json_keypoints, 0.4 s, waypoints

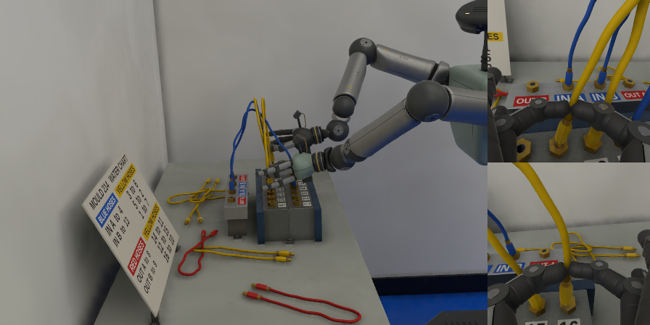R 741 -92 189, 98 -2 -20, -2 -100 1, 0, tips 0 -11 129, 23 78 145, 0 7 133, -23 78 145. L 756 125 170, 96 -17 -21, -17 -98 1, 0, tips 0 11 130, 23 -76 146, 0 -6 130, -23 -76 146. Base. Camera 772 1802 726, 3 -95 -30, -100 -1 -5
{"right": {"points": [623.1, -90.3, 212.8, 740.8, -82.5, 188.9, 740.5, -102.5, 189.0], "thumb": [0.0, -10.8, 129.4], "index": [23.0, 77.7, 145.3], "middle": [0.0, 6.9, 132.7], "ring": [-23.0, 77.6, 145.5]}, "left": {"points": [640.4, 145.4, 195.1, 754.3, 115.1, 170.4, 757.7, 134.8, 170.3], "thumb": [0.0, 10.9, 130.2], "index": [23.0, -76.4, 145.9], "middle": [0.0, -6.1, 130.4], "ring": [-23.0, -76.4, 145.9]}, "base": [0.0, 0.0, 0.000]}

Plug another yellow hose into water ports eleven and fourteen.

{"right": {"points": [623.6, -90.7, 212.4, 741.3, -82.9, 188.4, 741.0, -102.9, 188.5], "thumb": [0.0, -0.9, 122.8], "index": [23.0, 77.3, 145.2], "middle": [0.0, -10.7, 119.9], "ring": [-23.0, 76.7, 145.7]}, "left": {"points": [640.2, 152.4, 185.5, 754.2, 122.5, 160.7, 757.6, 142.2, 160.6], "thumb": [0.0, -7.6, 115.7], "index": [23.0, -77.6, 144.8], "middle": [0.0, 20.9, 108.4], "ring": [-23.0, -77.6, 144.8]}, "base": [-0.1, 0.1, 0.000]}
